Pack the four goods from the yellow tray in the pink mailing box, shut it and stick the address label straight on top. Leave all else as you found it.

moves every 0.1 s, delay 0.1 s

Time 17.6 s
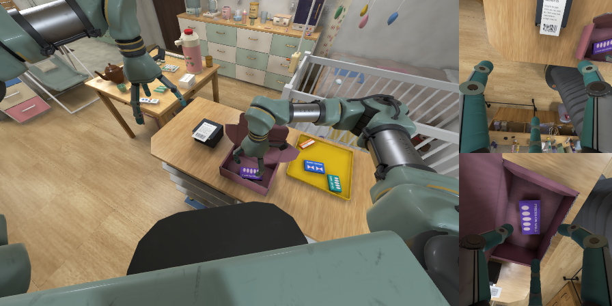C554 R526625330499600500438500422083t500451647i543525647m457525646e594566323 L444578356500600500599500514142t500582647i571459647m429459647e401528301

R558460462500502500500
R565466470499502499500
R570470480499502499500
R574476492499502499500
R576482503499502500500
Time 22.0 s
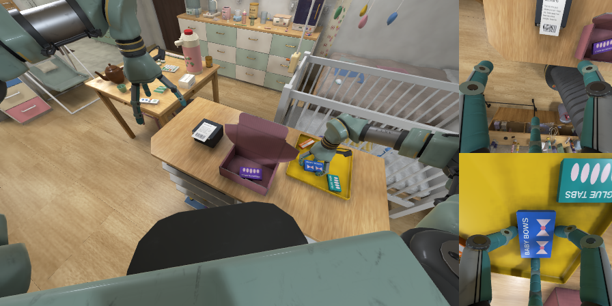C554 R598653344500600500432500427065t500460647i536521647m465520647e632567289 L444578356500600500599500514142t500582647i571459647m429459647e400528302

Rt500502499i499499500m501500500
Rt500506499i495497499m504498499
Rt500508498i490494498m509495498
Rt500510498i488493497m511493497
Ri488493497
Rm510494497
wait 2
R499489499
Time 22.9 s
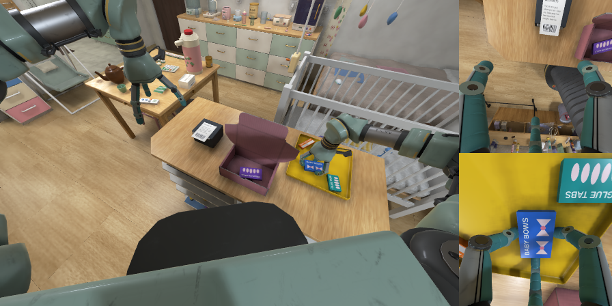C554 R598653344500600500431500427059t500463647i534520646m468518646e632567288 L444578356500600500599500514142t500582647i571459647m429459647e400528302

R499478498
R499464497
R498456491
R494456472500499500500
R486461452500498500500
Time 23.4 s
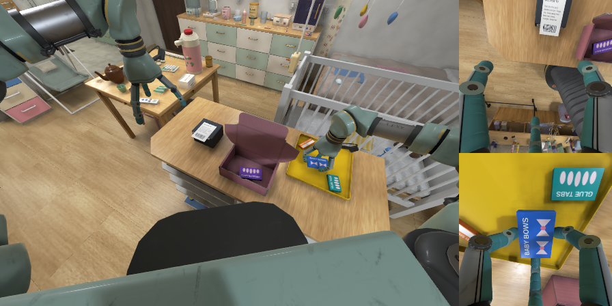C554 R598642343500600500432500427059t500463647i534520646m468518646e634563286 L444578356500600500599500514142t500582647i571459647m429459647e400528301

R472471440500497500500
R457479439
R443485447499497500500
R435489456e486506528
R428492467499498500500e474509547
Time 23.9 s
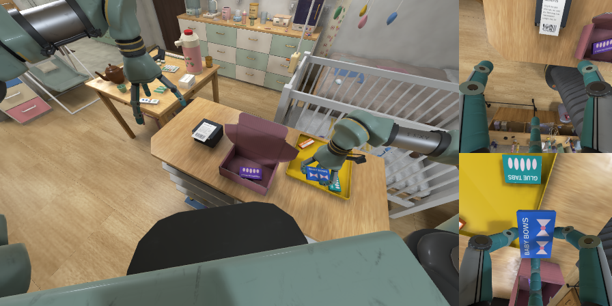C554 R582632321500600500434500425059t500463647i534520646m468518646e638559279 L444578356500600500599500514142t500582647i571459647m429459647e400528302

R424494477500498500500e463512560
R422496491e449515569
R422497504499498500500
R425499520499498501500
R428501531m510496498
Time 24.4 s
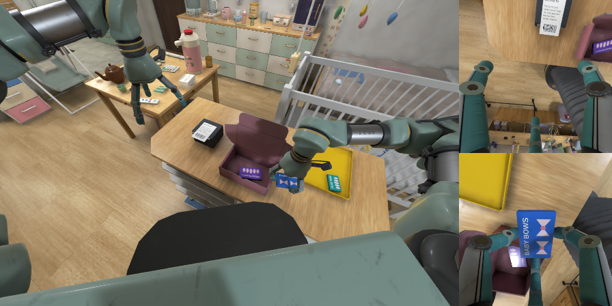C554 R551630315501600500436500423059t500463647i534520646m468518646e622564302 L444579356500600500599500514142t500582647i571459647m429459647e400529302

R433502537500498501500
R439502538
R451502532
R463501525501499500500
R479500514
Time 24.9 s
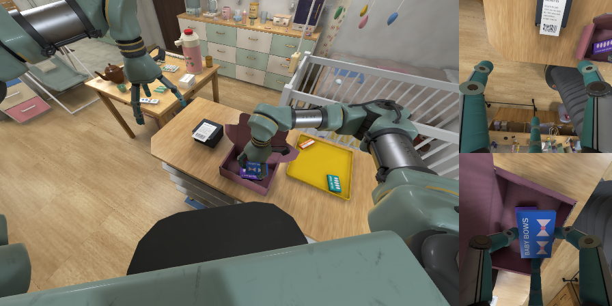C554 R525632330500600499438499422059t500463647i534520646m469519646e597568321 L444579356500600500599500514142t500582647i571459647m429459647e401528301

hold
hold
hold
hold
R500499499
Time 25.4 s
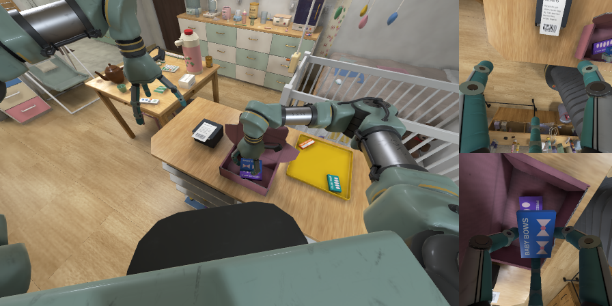C554 R522632333500600500438500421059t500463647i534520646m469519646e591568324 L444579356500600500599500514142t500582647i571459647m429459647e400528301

hold
R500500499
R501500499
hold
hold
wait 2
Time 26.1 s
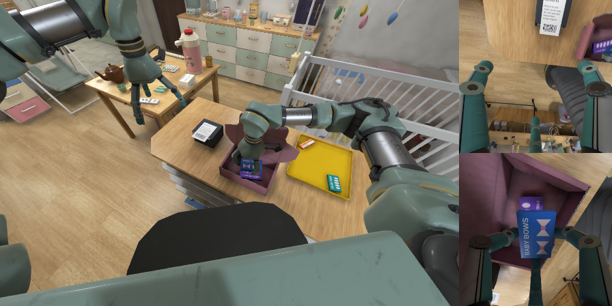C554 R522632333500600500438500421059t500463647i534520646m469519646e591569324 L444579356500600500599500514142t500582647i571459647m429459647e400528301

R501509502
R502520505
R502531505
R502534503
R501531501
R500525500i489494497m510494497
